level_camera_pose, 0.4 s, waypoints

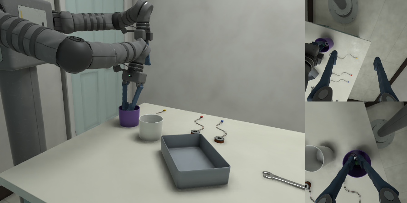R -95 296 854, -16 96 -22, -80 0 60, 8. L -46 134 1065, 0 100 0, 35 0 94, 124. Camera 365, 1 29 96, 100 -3 0
R476574463484596478420500560008 L488534516500600500535500594124

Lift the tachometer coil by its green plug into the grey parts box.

R480534465490597478420505560006
